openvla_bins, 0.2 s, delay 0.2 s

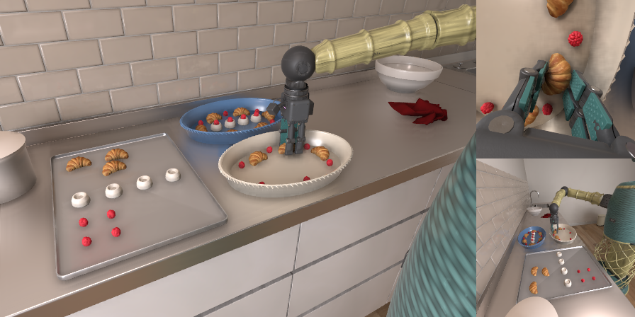R 152 -41 919, 1 85 53, -21 -51 83, 36. Base. Camera 475, 1 -85 -53

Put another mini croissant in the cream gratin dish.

127 117 120 128 128 128 92 128 128 128
